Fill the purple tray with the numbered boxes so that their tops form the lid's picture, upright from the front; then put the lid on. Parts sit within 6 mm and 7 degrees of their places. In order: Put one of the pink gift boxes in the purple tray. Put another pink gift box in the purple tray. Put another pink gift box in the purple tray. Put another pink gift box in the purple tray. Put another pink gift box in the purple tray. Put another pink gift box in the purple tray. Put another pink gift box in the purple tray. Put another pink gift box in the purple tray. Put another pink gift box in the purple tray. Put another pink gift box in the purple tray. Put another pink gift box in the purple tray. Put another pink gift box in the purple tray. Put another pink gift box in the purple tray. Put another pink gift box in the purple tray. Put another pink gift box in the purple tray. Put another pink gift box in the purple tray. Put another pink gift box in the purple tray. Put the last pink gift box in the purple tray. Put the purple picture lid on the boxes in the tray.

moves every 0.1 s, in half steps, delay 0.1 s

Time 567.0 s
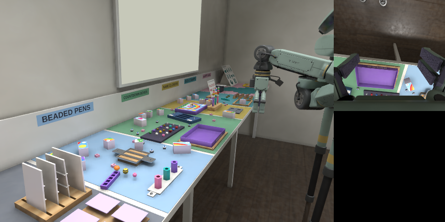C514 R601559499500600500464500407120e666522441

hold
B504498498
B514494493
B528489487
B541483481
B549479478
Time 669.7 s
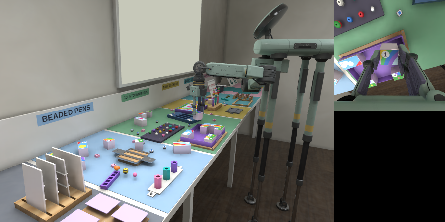C514 R543579563500600501575500566039e633526561

R505500389498474500500
R505500391498474500500
R506502396498474500500
R504506410498474502500
R503514432498476502500
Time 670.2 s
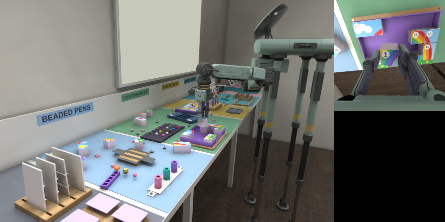C514 R545579533500600501556499583039e631528561

R500520460498486500500
R498522488
R498514502
R500504502
hold
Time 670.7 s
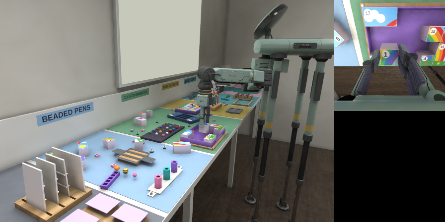C514 R545584526500600500549500587039e628530561

hold
R500506500500498500500
R502516498
R502534498
R500548500
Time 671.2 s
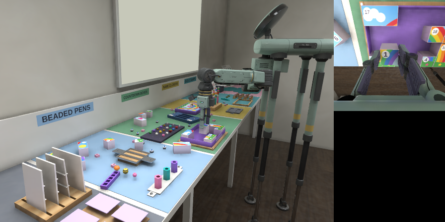C514 R546586526500600500548500588039e629531560

R500550500
R502542498
R502528498
R500514500
R500506500
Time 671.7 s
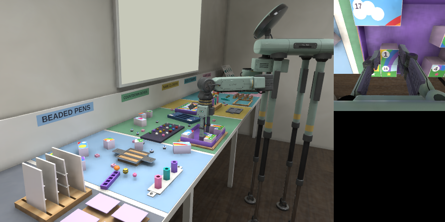C514 R546597526500600500548500588039e630537559

hold
hold
R500500500500500500505
hold
hold
hold
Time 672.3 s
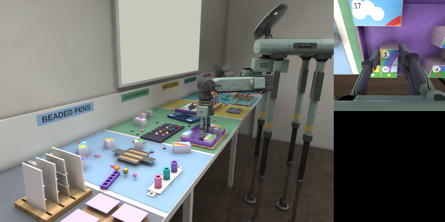C514 R546597526500600500548500588044e630537559

R500482500
R500450500
R500430500500500500510
R500432500
R498452500
